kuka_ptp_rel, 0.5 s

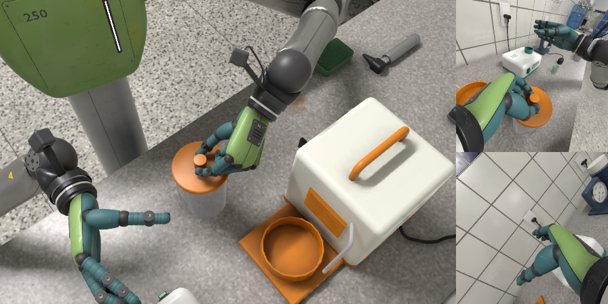R joints 34 24 -45 131 -17 -67 136, 544 -26 1180, 65 76 -4, 76 -65 3, 96, tips 15 -12 123, 21 106 124, 4 106 125, -13 107 122, -28 104 102. L joints 20 58 -18 132 89 -58 39, 383 118 1068, -30 -67 -68, -91 41 -1, 9, tips 15 -30 124, 16 -64 125, 7 -45 63, -10 -43 56, -22 -42 51. Camera 745 -4 1764, -45 22 -87, 43 90 1

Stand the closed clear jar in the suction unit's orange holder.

L: GRIP(20.4)
L: SET_thumb({thumb_x 0.1, thumb_y 10.4, thumb_z 1.1})
L: SET_index({index_x -0.7, index_y -9.4, index_z 1.1})
L: SET_middle({middle_x 0.0, middle_y 1.1, middle_z 7.1})
L: SET_ring({ring_x 0.1, ring_y 1.6, ring_z 5.9})
L: SET_little({little_x 0.3, little_y 1.5, little_z 4.9})
